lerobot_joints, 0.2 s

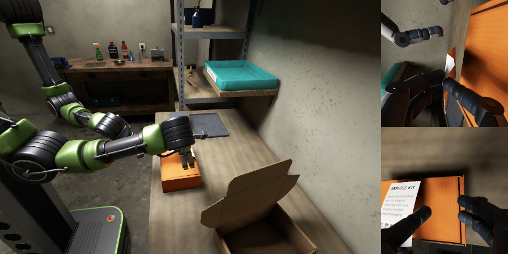R joints 2 25 81 53 -96 90, 651 -127 149, 19 22 -96, 9 -98 -20, 34, tips 0 -26 145, 12 26 147, -12 25 146. L joints -42 4 95 -27 -72 47, 589 -38 144, 98 5 -21, -21 -1 -98, 0, tips 0 6 145, 12 -8 146, -12 -6 147. Torso joints 736. Base. Camera 594 -600 599, 12 83 -55, 99 -13 1
{"right_j1.pos": 2.5, "right_j2.pos": 24.9, "right_j3.pos": 80.7, "right_j4.pos": 53.2, "right_j5.pos": -96.1, "right_j6.pos": 89.8, "right_grip.pos": 27, "right_thumb_x.pos": 0.0, "right_thumb_y.pos": -26.2, "right_thumb_z.pos": 145.1, "right_index_x.pos": 11.5, "right_index_y.pos": 25.6, "right_index_z.pos": 146.6, "right_middle_x.pos": -11.5, "right_middle_y.pos": 25.1, "right_middle_z.pos": 146.3, "left_j1.pos": -41.5, "left_j2.pos": 3.5, "left_j3.pos": 95.2, "left_j4.pos": -26.9, "left_j5.pos": -71.7, "left_j6.pos": 46.6, "left_grip.pos": 0, "left_thumb_x.pos": 0.0, "left_thumb_y.pos": 6.2, "left_thumb_z.pos": 145.5, "left_index_x.pos": 11.5, "left_index_y.pos": -7.7, "left_index_z.pos": 146.3, "left_middle_x.pos": -11.5, "left_middle_y.pos": -5.8, "left_middle_z.pos": 147.2, "t1.pos": 736.1, "forward.pos": 0.0, "left.pos": 0.0, "turn_left.pos": 0.0}

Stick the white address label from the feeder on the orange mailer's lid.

{"right_j1.pos": 0.2, "right_j2.pos": 25.7, "right_j3.pos": 79.0, "right_j4.pos": 52.7, "right_j5.pos": -94.4, "right_j6.pos": 91.3, "right_grip.pos": 27, "right_thumb_x.pos": 0.0, "right_thumb_y.pos": -26.4, "right_thumb_z.pos": 145.2, "right_index_x.pos": 11.5, "right_index_y.pos": 25.5, "right_index_z.pos": 146.7, "right_middle_x.pos": -11.5, "right_middle_y.pos": 25.0, "right_middle_z.pos": 146.4, "left_j1.pos": -41.2, "left_j2.pos": 3.5, "left_j3.pos": 93.3, "left_j4.pos": -25.6, "left_j5.pos": -70.7, "left_j6.pos": 47.0, "left_grip.pos": 0, "left_thumb_x.pos": 0.0, "left_thumb_y.pos": 1.1, "left_thumb_z.pos": 143.5, "left_index_x.pos": 11.5, "left_index_y.pos": -2.7, "left_index_z.pos": 144.3, "left_middle_x.pos": -11.5, "left_middle_y.pos": -0.8, "left_middle_z.pos": 145.2, "t1.pos": 736.2, "forward.pos": -0.2, "left.pos": -0.1, "turn_left.pos": 0.0}
